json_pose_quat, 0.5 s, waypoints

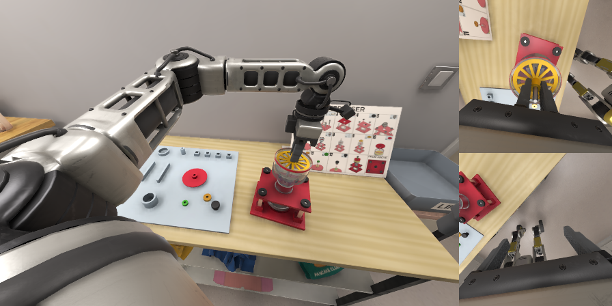R 365 -172 330, 0 0 -100, 0 -100 0, 110. L 488 120 248, 0 0 -100, -92 -39 0, 18. Base. Head 39 39. Camera 107 54 530, 60 49 -63, 63 -78 0
{"right": {"position": [0.365, -0.172, 0.330], "rotation": [0.001, -1.000, 0.000, 0.000], "gripper": 0.110}, "left": {"position": [0.488, 0.120, 0.248], "rotation": [0.001, -0.835, 0.550, 0.000], "gripper": 0.018}, "base": [0.000, 0.000, 0.000], "head": [0.678, 0.682]}

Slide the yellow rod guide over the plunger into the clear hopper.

{"left": {"position": [0.488, 0.119, 0.221], "gripper": 0.009}}
